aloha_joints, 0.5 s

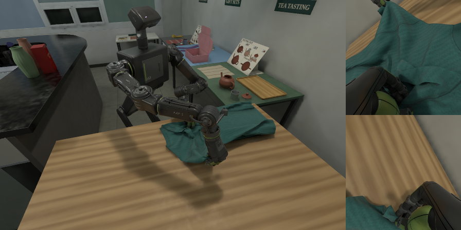R joints 88 14 -80 31 75 -77 20, 674 -204 921, -34 2 -94, 94 -5 -34, 0, tips 15 38 125, 21 51 125, 5 50 126, -12 47 122, -28 49 110. L joints 46 18 -71 116 18 -92 61, 408 -27 818, 1 1 -100, -95 30 -1, 15, tips 15 -29 124, 21 -59 126, 4 -59 126, -13 -55 122, -28 -59 109. Torso joints 382. Base. Camera 841 -605 1488, -54 56 -63, 73 68 -3
[0.808, 0.307, -1.241, 2.023, 0.318, -1.606, 1.056, 0.15, 0.015, -0.029, 0.124, 0.021, -0.059, 0.126, 0.004, -0.059, 0.126, -0.013, -0.055, 0.122, -0.028, -0.059, 0.109, 1.527, 0.251, -1.390, 0.541, 1.303, -1.340, 0.343, 0.00, 0.015, 0.038, 0.125, 0.021, 0.051, 0.125, 0.005, 0.050, 0.126, -0.012, 0.047, 0.122, -0.028, 0.049, 0.110, 0.382, 0.000, 0.000, 0.000]

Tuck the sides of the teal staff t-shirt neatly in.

[0.801, 0.312, -1.245, 2.040, 0.314, -1.615, 1.062, 0.00, 0.015, -0.039, 0.124, 0.021, -0.048, 0.124, 0.004, -0.048, 0.125, -0.013, -0.048, 0.121, -0.027, -0.049, 0.109, 1.527, 0.250, -1.389, 0.540, 1.304, -1.340, 0.341, 0.01, 0.019, 0.073, 0.106, 0.019, 0.033, 0.116, 0.005, 0.037, 0.119, -0.012, 0.048, 0.122, -0.028, 0.049, 0.110, 0.382, 0.000, 0.000, 0.000]
